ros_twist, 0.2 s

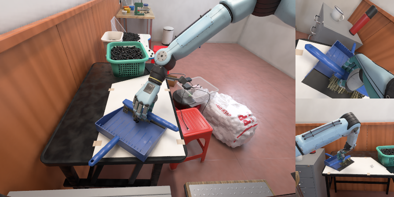R 460 548 62, -2 8 -100, -81 58 6, 30, tips 16 21 124, 22 67 126, 4 67 125, -12 67 122, -27 63 109. Camera 42 580 497, 77 -6 -64, -5 -100 4

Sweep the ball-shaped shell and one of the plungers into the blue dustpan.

twist: {linear: {x: -0.069, y: 0.052, z: -0.002}, angular: {x: -0.01, y: 0.00, z: 0.04}}
gripper: {position: 0.016}
thumb: {thumb_x: 0.000, thumb_y: 0.000, thumb_z: 0.000}
index: {index_x: 0.000, index_y: 0.000, index_z: 0.000}
middle: {middle_x: 0.000, middle_y: 0.000, middle_z: 0.000}
ring: {ring_x: 0.000, ring_y: 0.000, ring_z: 0.000}
little: {little_x: 0.000, little_y: 0.000, little_z: 0.000}
